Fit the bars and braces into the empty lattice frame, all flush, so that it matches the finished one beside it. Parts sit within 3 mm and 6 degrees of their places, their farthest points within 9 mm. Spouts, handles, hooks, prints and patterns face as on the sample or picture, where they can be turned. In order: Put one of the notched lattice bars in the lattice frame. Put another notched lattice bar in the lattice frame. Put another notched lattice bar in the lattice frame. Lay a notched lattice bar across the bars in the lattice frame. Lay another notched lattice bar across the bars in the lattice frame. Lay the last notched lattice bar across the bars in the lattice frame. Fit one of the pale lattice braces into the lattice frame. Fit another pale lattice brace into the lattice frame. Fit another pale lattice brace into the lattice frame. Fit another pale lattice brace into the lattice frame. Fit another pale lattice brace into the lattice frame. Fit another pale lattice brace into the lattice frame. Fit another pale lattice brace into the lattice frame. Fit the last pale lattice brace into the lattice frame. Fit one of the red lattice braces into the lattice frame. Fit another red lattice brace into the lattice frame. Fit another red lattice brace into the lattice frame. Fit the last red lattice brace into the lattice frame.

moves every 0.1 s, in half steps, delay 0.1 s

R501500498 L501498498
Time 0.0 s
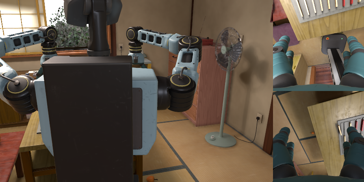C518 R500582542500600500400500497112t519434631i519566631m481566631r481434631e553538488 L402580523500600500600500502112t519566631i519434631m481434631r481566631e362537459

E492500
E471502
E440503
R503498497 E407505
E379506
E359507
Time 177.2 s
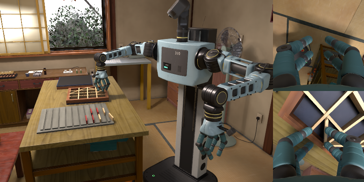C518 R441632659503600498417504555024t519480631i519520631m481520631r481480631e500568705 L570626446503600496414500449024t519520631i519480631m481480630r481521631e632565489

R502532500
R502536502
R502530502i500499501m500500501
hold
hold
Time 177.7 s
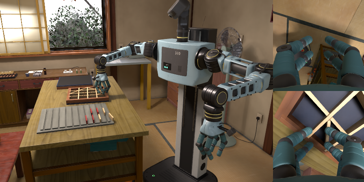C518 R441637659503600498417504555023t519480631i519520630m481520630r481480631e499567704 L570626446503600496414500449024t519520631i519480631m481480630r481521631e632565489

Ri500500501
hold
hold
R502506502
R502498502
R502494502i500500501
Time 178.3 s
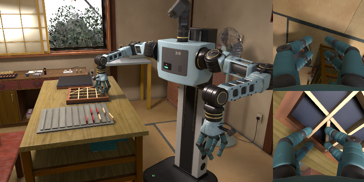C518 R441636658503600498417504555024t519480631i519520631m481520631r481480631e499568705 L570626446503600496414500449024t519520631i519480631m481480630r481521631e632565489

R502490500i500500501m500501501
R502486490
R503482476500494500500e488502495
R503482446500484500500i500500499m500499499e469498487
R504486416500474502500e449494476
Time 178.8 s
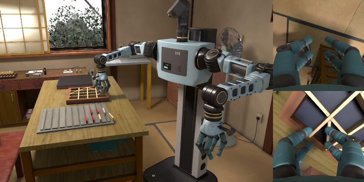C518 R441634656504600498416505554024t519480631i519520632m481521632r481480631e497568704 L570626446503600496414500449024t519520631i519480631m481480630r481521631e632565489

R507490390500466502500e430486465
R510494373500462502500e418480454
R513496365500460502500
R517498363500460502500
R521498363498460502500
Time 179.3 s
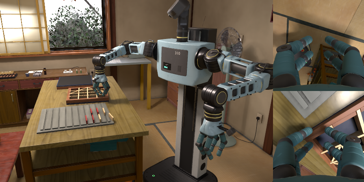C518 R442633632503600500405503531024t519480631i519520631m481520631r481480631e480563693 L569626446503600496414500449024t519520631i519480631m481480630r481521631e632565489

R523498363498460502500
R525500363498460502500
R527502364498460502500
R530504368496460502500e436478387
R532506376496460502500e449478392
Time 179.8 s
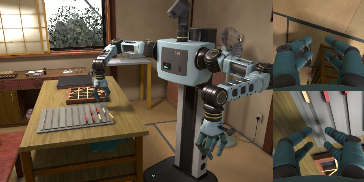C518 R447633604502600501400502503024t519480631i519520631m481520631r481480631e464558673 L570626446503600496414500449024t519520631i519480631m481480630r481521631e632565489

R529510396496460502500
R524512417498464502500
R517514445498470502500
R510514467498478502500
R505510484
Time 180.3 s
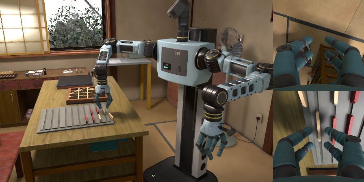C518 R452635585500600501403500477024t519480631i519520631m481520631r481480631e458557657 L570626445503600496414500449024t519520631i519480631m481480630r481521631e632565489

hold
hold
hold
hold
R500518504t500505500i500496500m500496500r500505500
R500534504
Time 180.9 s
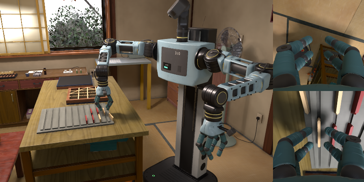C518 R452637583500600500403500474022t519481631i519520631m481519631r481481631e457557656 L570626446503600496414500449024t519520631i519480631m481480630r481521631e632565489

R500532504t500505500i500496500m500496500r500505500
R500520502500500500500t500505500i500496500m500496500r500505500
Rt500505500i500496500m500496500r500505500
Rt500505500i500496500m500496500r500505500
Rt500505500i500496500m500496500r500500499
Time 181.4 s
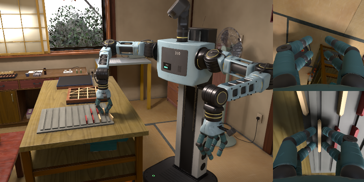C518 R452641583500600500403500474008t519489631i519513631m481513631r481487632e457559655 L570626446503600496414500449024t519520631i519480631m481480630r481521631e632565489

Rt500505500i500496500m500496500r500500499
Rt500505500i500496500m500498500
R500500502t500505498i500493497m500492497r500508497
R500488502t500517491i500475486m500475486r500526487
R498474504t500526482i500462471m500462471r500538473
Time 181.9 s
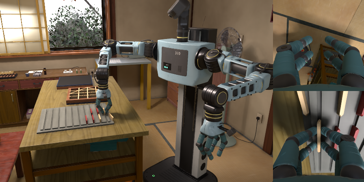C518 R452641583500600500404500474001t519493631i519510630m481510631r481492629e457559655 L570626446503600496414500449024t519520631i519480631m481480630r481521631e632565489

R493452510500500500500t500529479i500459466m500459466r500537470
R485440521500496500500
R468442540500490500500
R449452561498484500500t500527481
R432466579498478500500e523498565
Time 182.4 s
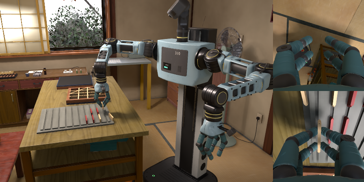C518 R448630589500600500405500469000t519494630i519510630m481509630r481493629e459556662 L570626446503600496414500449024t519520631i519480631m481480630r481521631e632565489

R422478590498474500500e527498567
R419488596498474500500
R417496598498474500500
R417498598498474500500
R415500598500472500500
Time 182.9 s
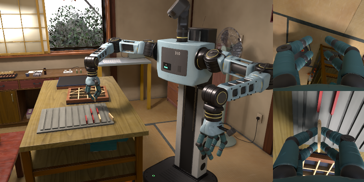C518 R431627608501600497412500452000t519494630i519510630m481509630r481493629e465558676 L570626446503600496414500449024t519520631i519480631m481480630r481521631e632565489

R415500598500472500500
R415500598500472500500
R417500598498472500500
R417500598498474500500
R417500598500474500500
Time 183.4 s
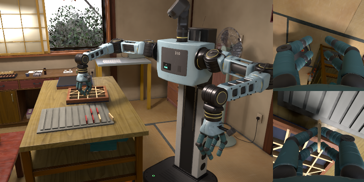C518 R413628628503600496423499436000t519494630i519509630m481509630r481493629e468559680 L570626446503600496414500449024t519520631i519480631m481480630r481521631e632565489

R417502596500474500500
R419506594500472500500e482496469
R424510588498472500500e478498461
R436516575500474500500e474500455
R447520559500476502500
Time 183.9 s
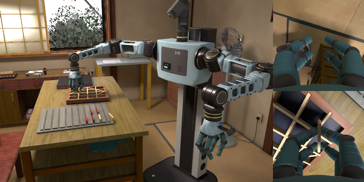C518 R396629647505600495437499422000t519494630i519509630m481509630r481493629e465559675 L569626446503600496414500449024t519520631i519480631m481480630r481521631e632565489

R464520540500480502500
R477518525500486502500
R491512512
R496506504
hold
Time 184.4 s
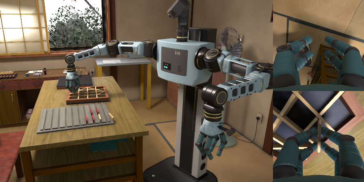C518 R391633652505600495445499417000t519494630i519509630m481509630r481493629e462561669 L569626446503600496414500449024t519520631i519480631m481480630r481521631e632564489

hold
hold
R502508500502496500500
R504514500
R502516502500496500500
R498510502500498500500
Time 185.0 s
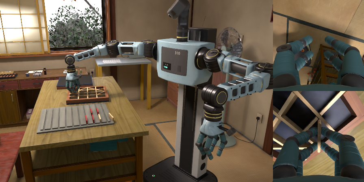C518 R391634652506600496446500416000t519494630i519510630m481509630r481493629e462562669 L570626446503600496414500449024t519520631i519480631m481480630r481521631e632564489

R498506502504500506500
R502506500509500512500
R506510500507500512500t500526482i500459465
R506512500504500510500
hold
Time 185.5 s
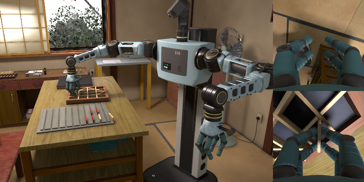C518 R391636652500600499447500415000t519494630i519509630m481509630r481493629e463562671 L570626446503600496414500449024t519520631i519480631m481480630r481521631e632564489

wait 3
Rt500521487i500467476m500467477r500529480
R502500502t500507497i500487494m500488494r500511495
R502496502t500499500i500501500m500501500r500499500
R502492502t500497500i500503500m500503500r500497500
R504480504502500498500t500495500i500504500m500504500r500495500
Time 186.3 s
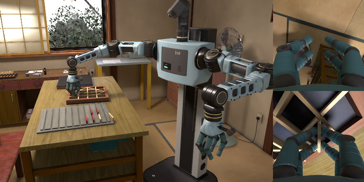C518 R391637652499600500446499416003t519492630i519511631m481511631r481491629e463561672 L570626446503600496414500449024t519520631i519480631m481480630r481521631e632565489

R506470510t500488500i500510500m500510500r500488501
R511468515506502496500r500490501
R515476521508502496500i500505500m500505500r500493501
R515488519508502494500t500498501
R511500515r500499501
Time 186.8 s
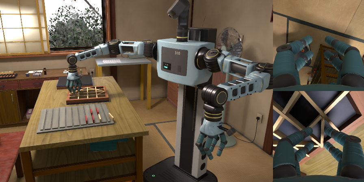C518 R393632655501600503446503416024t519480630i519521631m481520631r481481630e464560674 L570626446503600496414500449024t519520631i519480631m481480630r481521631e632565489

R506512508
R504524504
R502532502
R502538504i500500501m500501501
R502530504
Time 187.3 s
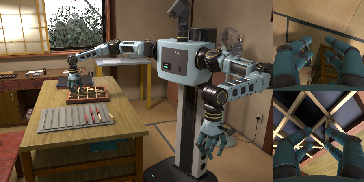C518 R394635656503600504446505416024t519480631i519520630m481519630r481480631e464561673 L570626446503600496414500449024t519520631i519480631m481480630r481521631e632564489

hold
hold
hold
R502506504
R502498504i500502502m500503502
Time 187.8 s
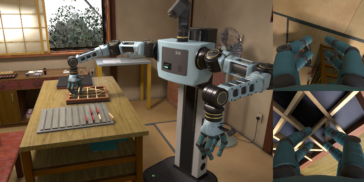C518 R394636656502600504446504416023t519480631i519519630m481519630r481480631e464562673 L570626446503600496414500449024t519520631i519480631m481480630r481521631e632565489

R502494504
R502490500m500503501
R508486492502502500500
R515482477502504500500m500500499
R530482454500510500500i500499499m500499499
